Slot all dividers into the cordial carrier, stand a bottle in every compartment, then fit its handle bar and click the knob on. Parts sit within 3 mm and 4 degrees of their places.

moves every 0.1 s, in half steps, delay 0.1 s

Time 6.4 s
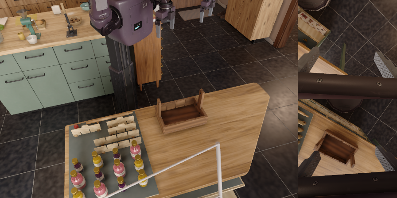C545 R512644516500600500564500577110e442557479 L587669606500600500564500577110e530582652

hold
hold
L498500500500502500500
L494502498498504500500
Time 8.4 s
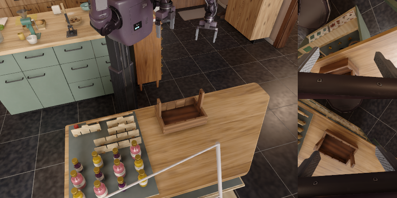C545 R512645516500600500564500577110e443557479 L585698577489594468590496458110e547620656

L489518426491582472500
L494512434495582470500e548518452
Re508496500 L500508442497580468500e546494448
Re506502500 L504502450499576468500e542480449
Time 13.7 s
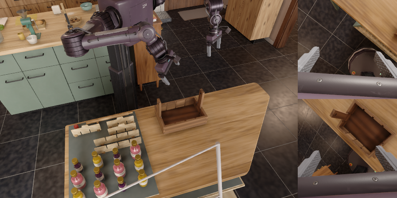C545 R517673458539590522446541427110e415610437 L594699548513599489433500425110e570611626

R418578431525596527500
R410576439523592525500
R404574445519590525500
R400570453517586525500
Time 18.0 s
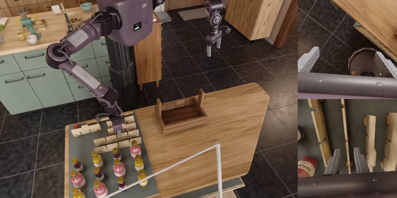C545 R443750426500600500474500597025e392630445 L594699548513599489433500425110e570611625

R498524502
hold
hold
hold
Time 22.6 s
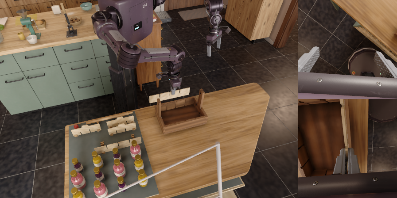C545 R525729483500600500474500597003e468631446 L594699548513599489433500425110e570611625

R541532473e531516523
R518528485 L496498500
R504514494
R496502498
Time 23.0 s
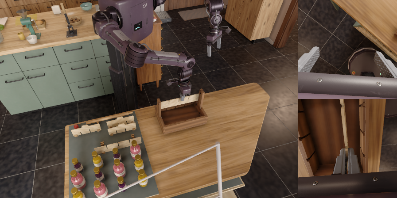C545 R537736476500600500474500597003e474634450 L594699548513599489433500425110e570611626

hold
hold
hold
hold
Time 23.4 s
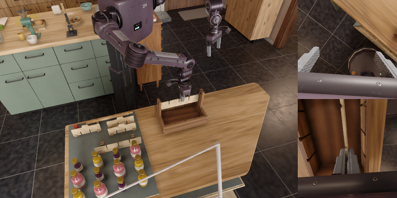C545 R536736476500600500474500597003e474634450 L594699548513599489433500425110e570611626

R496500500
R494500500
hold
hold
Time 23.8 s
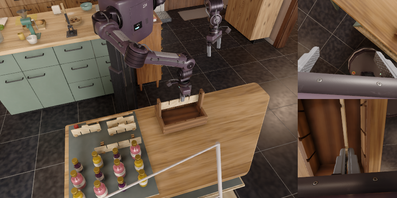C545 R536736476500600500474500597003e474634450 L594699548513599489433500425110e570611626

hold
R496504500498500504500
R496508500498500506500
R496512500498500506500
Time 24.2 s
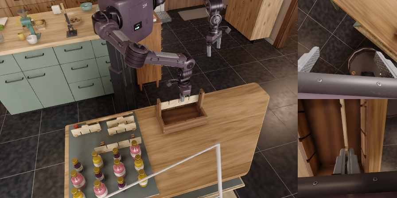C545 R536737476499600500474500597003e475634451 L594699548513599489433500425110e570611626

R496512500498500504500
R500510500
R502506500500500498500
R498506500502500494500
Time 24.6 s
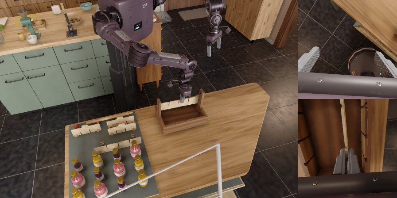C545 R536740476496600499474500597003e478636453 L594699548513599489433500425110e570611626

R496508500502500494500
R494518498502500494500
R494530498
R496538498
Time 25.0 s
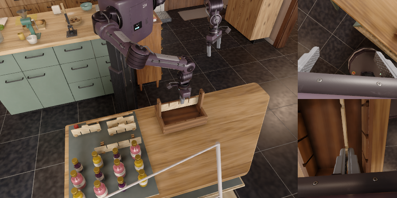C545 R536742476500600500474500597003e475638452 L594699548513599489433500425110e570611625

R498540500
R496538500
R496530500
R496518498
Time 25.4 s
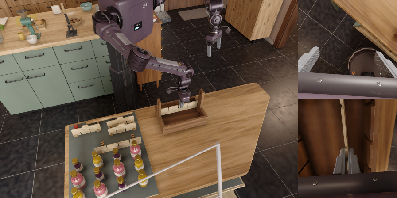C545 R536751476500600500474500597003e476643454 L594699548513599489433500425110e570611626

R496510500
hold
hold
hold
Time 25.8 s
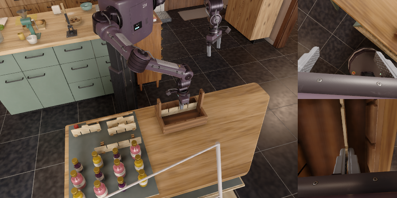C545 R536754476500600500474500597003e476644455 L594699548513599489433500425110e570611625

R496502498500500500523
hold
hold
hold
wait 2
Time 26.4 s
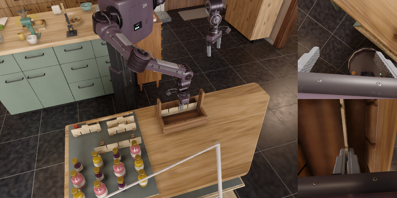C545 R536754476500600500474500597017e476645455 L594699548513599489433500425110e570611625

hold
hold
R498484502
R498458500e498472490
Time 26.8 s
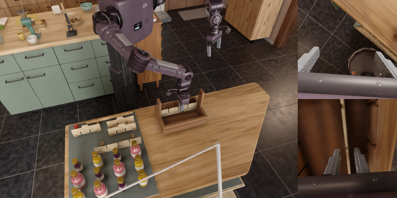C545 R536754476500600500474500597026e476644454 L594699548513599489433500425110e570611626

R494430494e491458480
R487410484e481448473
R475412467
R458434441
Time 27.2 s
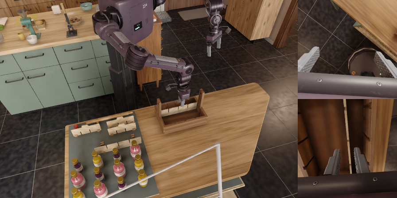C545 R535741474501600500474500597026e474636450 L594699548513599489433500425110e570611626

R445462422
R439486410
R435502408e437486472
R435510412
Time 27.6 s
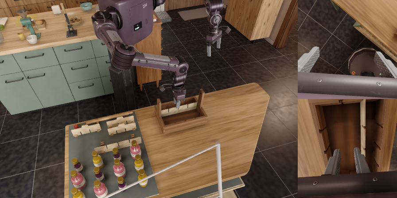C545 R523731456500600500474500597026e456629440 L594699548513599489433500425110e570611626

R431512418
R425514423
R419514429
R414512433e438494490
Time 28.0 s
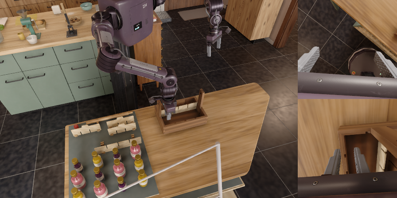C545 R510734440500600500474500597026e445628436 L594699548513599489433500425110e570611626

R408512439
R406512447
R402514455
R401514459
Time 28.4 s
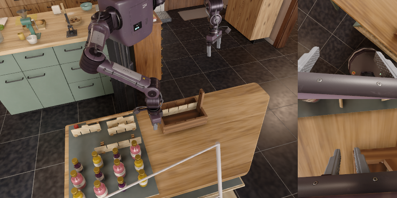C545 R488737425500600500474500597026e423627435 L594699548513599489433500425110e570611626

R397514466
R395512474
R395512478
R395512478
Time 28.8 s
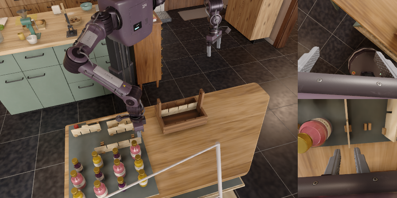C545 R466740417501600500474500597026e406628439 L594699548513599489433500425110e570611625

R407510481
R429508486
R454504492
hold
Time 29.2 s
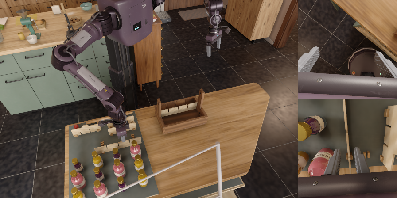C545 R447743413500600500474500597026e395628443 L594699548513599489433500425110e570611625

hold
hold
hold
R498498502
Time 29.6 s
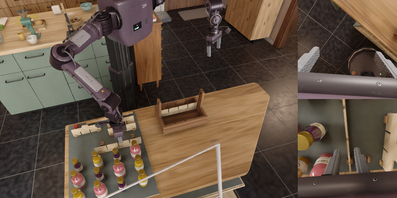C545 R446743412500600500474500597026e395628443 L594699548513599489433500425110e570611625

R498502502
R500524502
R500546504
R500552504
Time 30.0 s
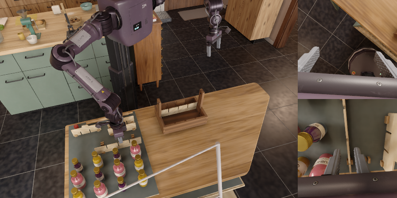C545 R446745412500600500474500597026e397628443 L594699548513599489433500425110e570611625

R500546502
R500526502
hold
hold
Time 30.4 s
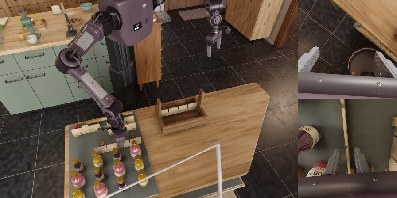C545 R447755413500600500474500597026e402631440 L594699548513599489433500425110e570611625

hold
R498498502
hold
R500500502500500500474
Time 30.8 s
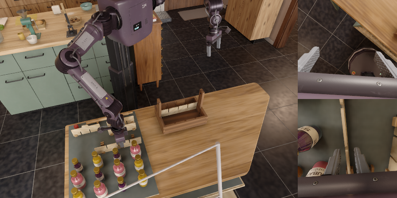C545 R447755413500600500474500597026e402631441 L594699548513599489433500425110e570611625

R500498502
hold
R498498502
hold
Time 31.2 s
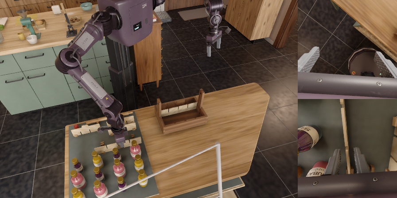C545 R447755413500600500474500597019e402631441 L594699548513599489433500425110e570611625

hold
hold
hold
R498488502
R498468502
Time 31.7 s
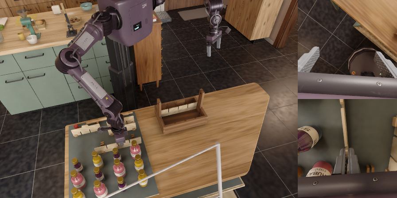C545 R446755413500600500474500597003e401631441 L594699548513599489433500425110e570611625

R508460504
R522468507
R547476514
R577478521
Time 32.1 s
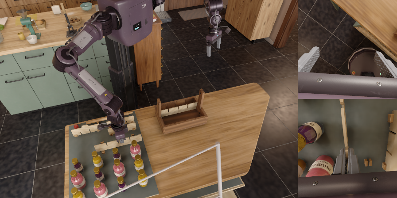C545 R448748413500600500474500597003e399629442 L594699548513599489433500425110e570611625

R593480527
R599482529
R601482531
R599482531
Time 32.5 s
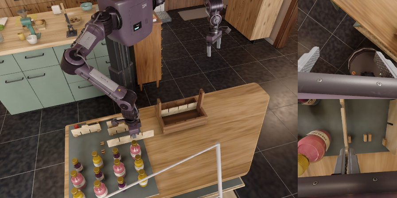C545 R470744419500600500474500597003e414631437 L594699548513599489433500425110e570611625

R599482531
R599484531e590502493
R601484529e592500499
R601482529e592504505
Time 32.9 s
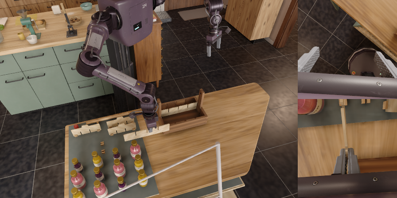C545 R493741426500600500474500597003e432632435 L594699548513599489433500425110e570611625

R599482531e592506511
R599482531e595506517
R597482533e593508523
R593482541e591506529
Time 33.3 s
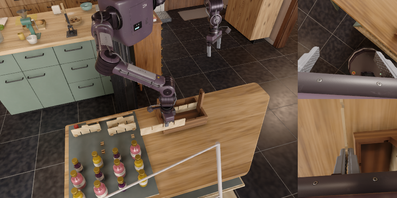C545 R513738431500600500474500597003e447632437 L594699548513599489433500425110e570611626

R584482555e585502533
R571484572
R555490584
R537494595
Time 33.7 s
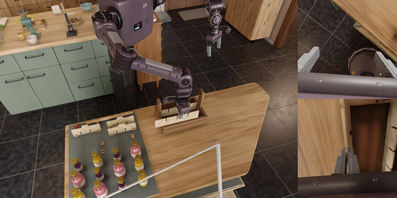C545 R532734443500600500474500597003e464633444 L594699548513599489433500425110e570611626

R525502585
R514512564
R507514536
R502508514
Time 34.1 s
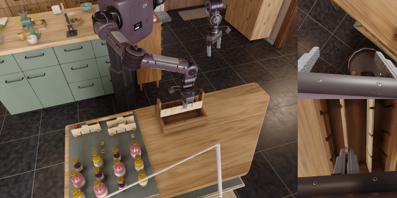C545 R539735461500600500474500597003e472636449 L594699548513599489433500425110e570611626

hold
hold
hold
hold
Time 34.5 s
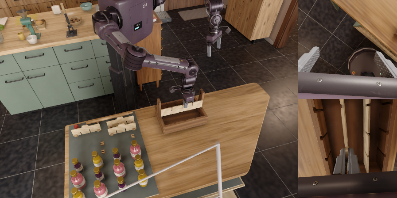C545 R539736463500600500474500597003e473637449 L594699548513599489433500425110e570611625

R496504500500500504500
R496510500498500506500
R496514500498500506500
R498514500498500504500
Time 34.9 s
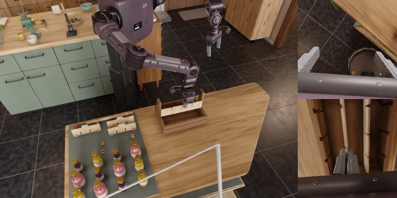C545 R539737463498600500474500597003e474637451 L594699548513599489433500425110e570611626

R500510502
R500504500500500498500
R498504500502500494500
R494510500502500494500
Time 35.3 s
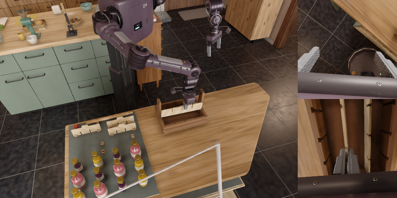C545 R540740463497600499474500597003e475639452 L594699548513599489433500425110e570611626

R494520500502500494500
R496530498
R496538498e508516512
R496540500
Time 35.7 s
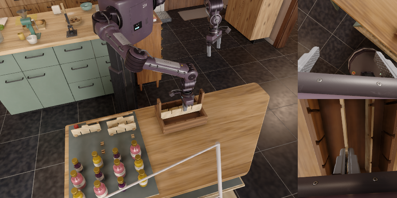C545 R539745463500600500474500597003e474641452 L594699548513599489433500425110e570611626

R496536500
R496528500
R496520500
R496510500
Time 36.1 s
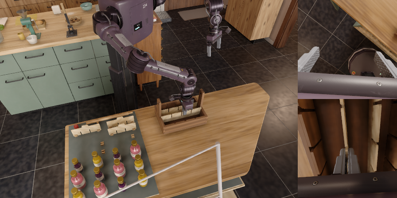C545 R539753463500600500474500597003e476645454 L594699548513599489433500425110e570611626

R496504500
hold
hold
R496500500500500500523
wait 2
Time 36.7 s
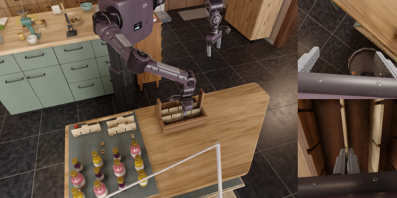C545 R539754463500600500474500597003e476646455 L594699548513599489433500425110e570611626

hold
hold
hold
hold
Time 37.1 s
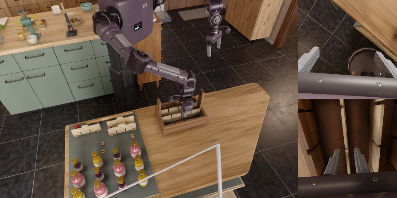C545 R539755463500600500474500597026e476646455 L594699548513599489433500425110e570611626

hold
R496484500
R496458500
R496428498
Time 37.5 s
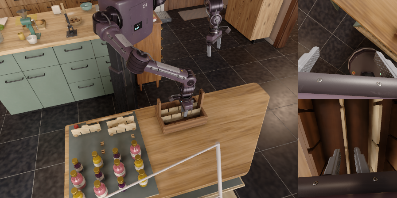C545 R539752463500600500474500597026e475645454 L594699548513599489433500425110e570611626

R494406496
R477404485e471448469
R453418466e455446462
R432444448
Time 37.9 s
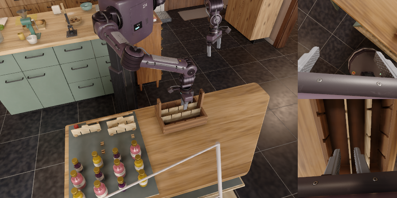C545 R535731459501600500474501597026e467633445 L594699548513599489433500425110e570611626

R420472437
R416492433
R412506435
R408512443
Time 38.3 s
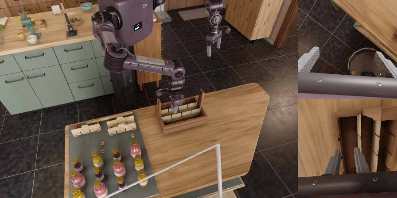C545 R517728445500600500474500597026e449630437 L594699548513599489433500425110e570611626

R404514451
R401514461e420496491
R395516474e414496497
R394514488e414494501
